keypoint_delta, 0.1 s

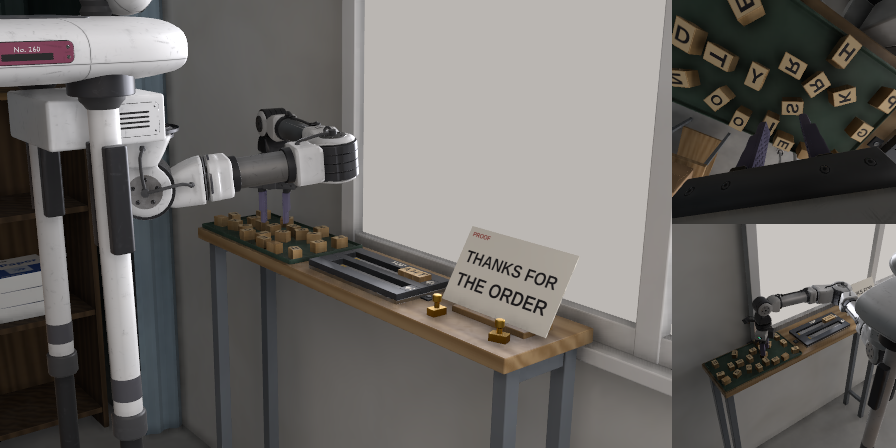R -143 500 1988, 0 100 0, 98 0 -21, 42. Base. Camera 564, 0 25 97, 100 0 0

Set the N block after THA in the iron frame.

R461500541500499507496501493
